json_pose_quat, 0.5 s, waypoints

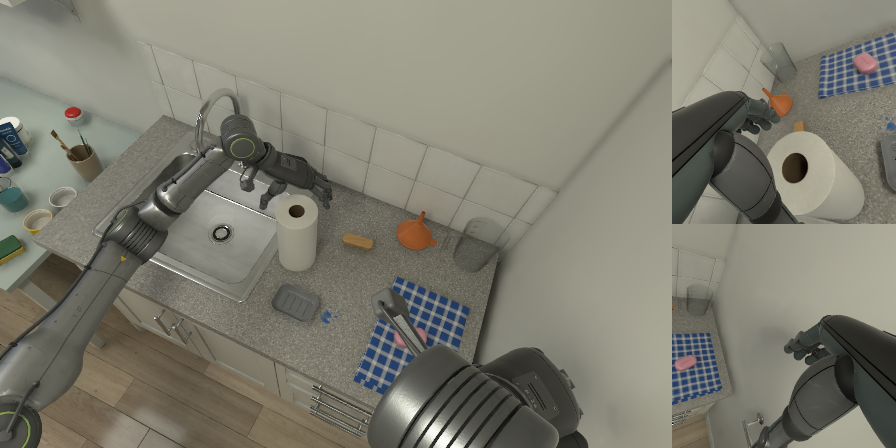R 708 44 630, 0 0 -100, 100 0 0, 114, tips 18 -13 147, 25 124 148, 5 125 149, -15 125 145, -33 123 122. L 689 622 257, 0 0 -100, -97 26 0, 114, tips 18 24 141, 25 -135 143, 5 -134 144, -15 -136 139, -34 -132 116. Camera 508 31 1088, 26 50 -83, 93 -35 7
{"right": {"position": [0.708, 0.044, 0.630], "rotation": [0.000, 0.707, 0.707, -0.002], "gripper": 0.114, "thumb": [0.018, -0.013, 0.147], "index": [0.025, 0.124, 0.148], "middle": [0.005, 0.125, 0.149], "ring": [-0.015, 0.125, 0.145], "little": [-0.033, 0.123, 0.122]}, "left": {"position": [0.689, 0.622, 0.257], "rotation": [0.002, 0.610, -0.793, -0.001], "gripper": 0.114, "thumb": [0.018, 0.024, 0.141], "index": [0.025, -0.135, 0.143], "middle": [0.005, -0.134, 0.144], "ring": [-0.015, -0.136, 0.139], "little": [-0.034, -0.132, 0.116]}}

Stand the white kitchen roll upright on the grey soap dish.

{"right": {"position": [0.709, 0.044, 0.630]}, "left": {"position": [0.690, 0.620, 0.210], "thumb": [0.018, 0.018, 0.144], "index": [0.025, -0.130, 0.145], "middle": [0.005, -0.131, 0.146], "ring": [-0.014, -0.131, 0.142], "little": [-0.034, -0.128, 0.119]}}
